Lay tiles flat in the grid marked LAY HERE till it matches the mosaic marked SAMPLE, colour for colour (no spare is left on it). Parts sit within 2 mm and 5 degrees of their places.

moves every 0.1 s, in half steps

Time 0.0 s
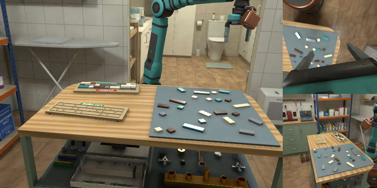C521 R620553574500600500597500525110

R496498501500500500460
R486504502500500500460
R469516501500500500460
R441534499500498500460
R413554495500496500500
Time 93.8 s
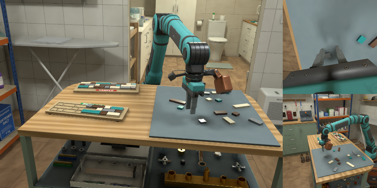C521 R553609483500600500479499598036

R575524485500490500500
R543526491499492498500
R516518497
R504508501
hold
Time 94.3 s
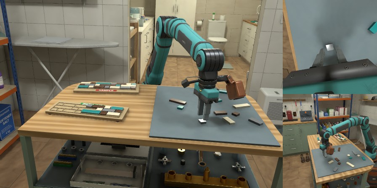C521 R563614480500600501473500596036

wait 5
R498498501
hold
hold
hold
R501508502
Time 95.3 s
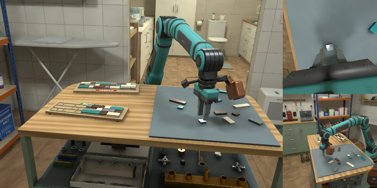C521 R562614480500600500473500596036

R499520502
R499526502
R499520502
R501510502
hold
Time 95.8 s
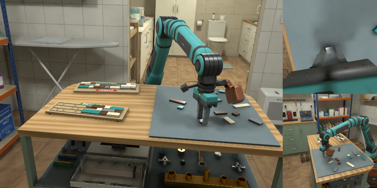C521 R562618480500600500473500596036

hold
R501498502498500501464
hold
hold
R499496502500500500500
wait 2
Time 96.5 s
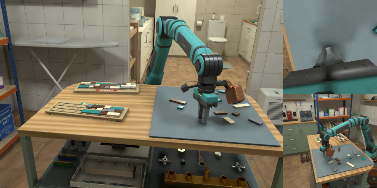C521 R562618480500600500473500596024

hold
R498484501
R492470502500502500500
R466450506500506500500
R436442511500510500500
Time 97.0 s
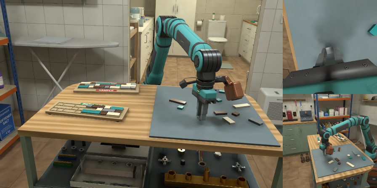C521 R559613480500600500475500597024

R404452515500512500500
R386468516500512500500
R376484517500512500500
R372492518500512500500
R372496518501512502500
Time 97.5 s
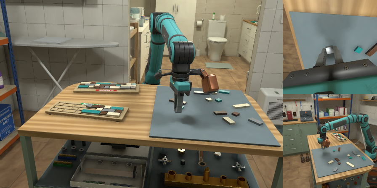C521 R535608484501600500484500599024

R372498520501512502500
R374498518501512502500
R372498518500512500500
R372498518500512500500
R372496520499512502500
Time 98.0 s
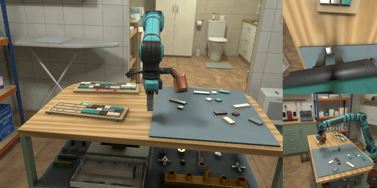C521 R507608487501600500493500600024

R374496520499514502500
R374496520499512502500
R374496518500512500500
R374496518500512500500
R374496518501514502500
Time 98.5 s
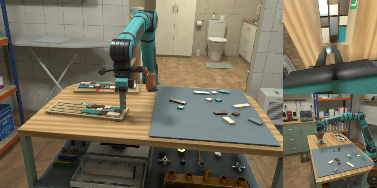C521 R479608491501600500503500600024

R374496520501512502500
R372496520501512502500
R372498518500512500500
R372500518500512500500
R376502517501512502500
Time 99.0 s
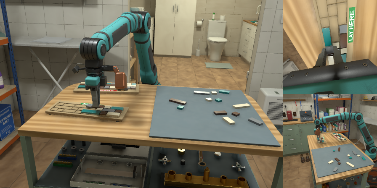C521 R451608495501600500512500599024

R384508519501512502500
R398514516501512502500
R429522513498510501500
R461522508498508501500
R487512504
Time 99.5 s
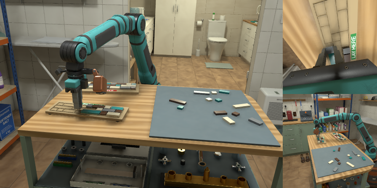C521 R434613497501600500519500598024

R499502502501502502500
R501498502
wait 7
R502496501
hold
hold
R503504503
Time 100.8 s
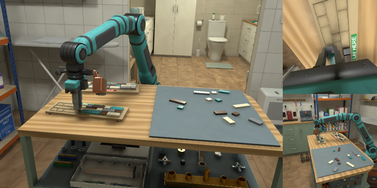C521 R434613497500600500520500598024

R501514504
R501518504
R501518502
hold
hold
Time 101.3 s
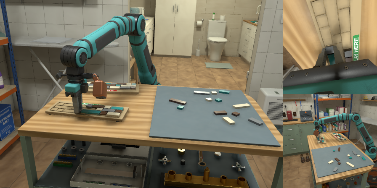C521 R434617497500600500520500598024

hold
R501498502500500500512
hold
hold
hold
R503494503
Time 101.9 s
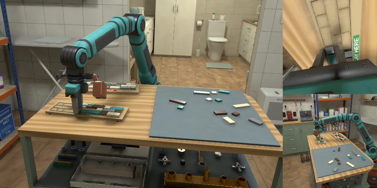C521 R434617497500600501520499598036

R505482503
R513468500498504501500
R539454498498510501500
R570450497500518500500
R603460494500522500500
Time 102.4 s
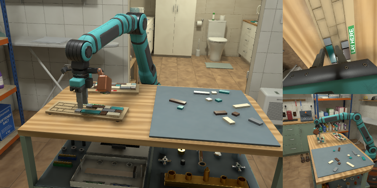C521 R442610497500600500526500596036

R619474493500524500500
R631488491500524500500
R633492491500524500500
R633496491500524500500
R633498491499524498500
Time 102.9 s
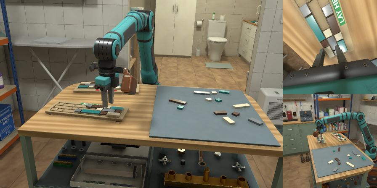C521 R469608494499600501543500590036

R633496491499524498500
R633496491499524498500
R633498491500524500500
R633498491500522500500
R633496491498522501500
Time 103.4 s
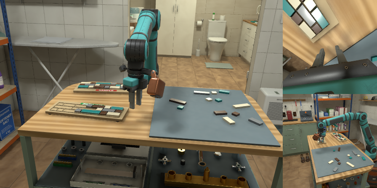C521 R498608491500600501559500581036

R633496491498524499500
R633496491499524498500
R631496491499524498500
R631498491500524500500
R634496493500524500500
